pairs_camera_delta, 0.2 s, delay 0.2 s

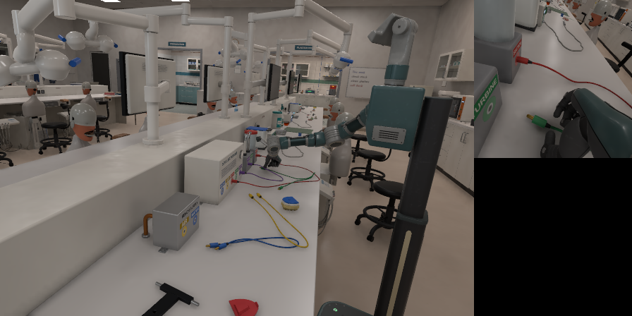R 180 62 1711, -32 85 42, 55 -19 81, 14, tips 18 26 106, 17 67 107, 6 43 75, -10 40 66, -22 39 60. Base. Camera 1385, 6 -96 -27

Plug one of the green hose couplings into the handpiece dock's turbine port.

position x=-4 y=+16 z=+8 rotation rx=-1.1 ry=+0.3 rz=-1.5 grip=+1 thumb thumb_x=+0 thumb_y=+0 thumb_z=+0 index index_x=+0 index_y=+0 index_z=+0 middle middle_x=+0 middle_y=+1 middle_z=-1 ring ring_x=+0 ring_y=+0 ring_z=+0 little little_x=+0 little_y=+0 little_z=+0 | base forward=+0 left=+0 turn_left=+0.0
